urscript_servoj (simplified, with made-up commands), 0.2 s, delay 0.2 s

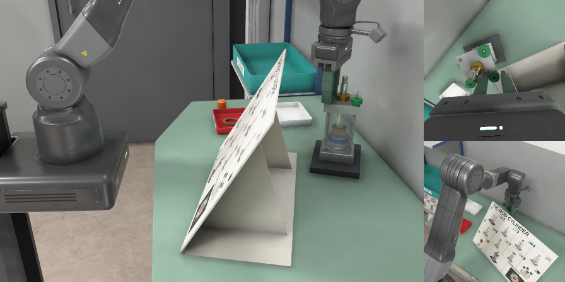R joints -5 44 67 0 69 -142, 647 -11 178, 0 0 -100, -54 -84 0, 28. Torso joints 502. Base. Camera 373 -956 531, 1 90 -44, 100 -2 -2
servoj([-0.0933, 0.7666, 1.1685, -0.0025, 1.2035, -2.4811])
rq_move(189)
set_torso([0.502])
set_base([0.000, 0.000, 0.0000])

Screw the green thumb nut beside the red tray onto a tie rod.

servoj([-0.0941, 0.7678, 1.1662, -0.0027, 1.2090, -2.3628])
rq_move(254)
set_base([0.000, 0.000, 0.0002])
